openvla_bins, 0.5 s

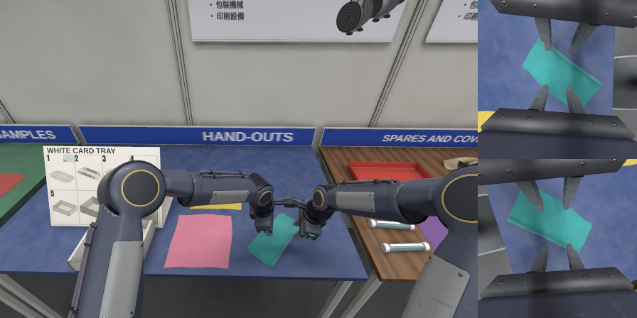R 193 236 740, -19 61 77, 15 -75 64, 36. L 104 228 750, 25 66 70, -15 75 -65, 36. Base. Camera 1511, 0 -80 -61

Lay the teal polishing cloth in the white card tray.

116 129 128 113 156 169 84 129 122 137 107 171 154 84 128 128 128
